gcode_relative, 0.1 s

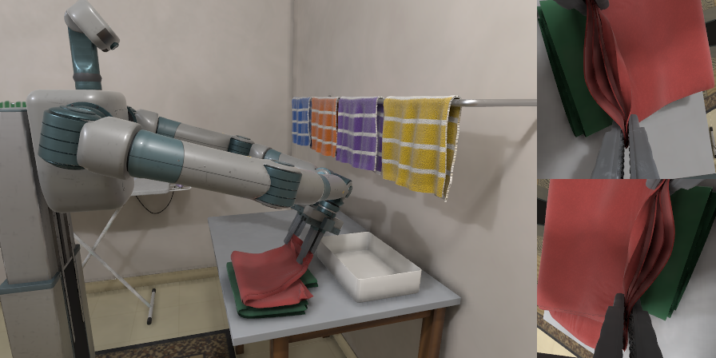R 629 -76 891, -45 -5 -89, 88 11 -46, 7. L 631 72 891, -46 6 -89, -88 11 46, 7. Base. Camera 296 -969 1392, 23 94 -24, 97 -24 0

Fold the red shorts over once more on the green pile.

T1 G91 G1 X4.2 Y-0.4 Z-2.6 A0.0 B0.0 C0.0 S4.5
T2 G91 G1 X3.6 Y0.2 Z-3.2 A0.0 B0.0 C0.0 S4.1
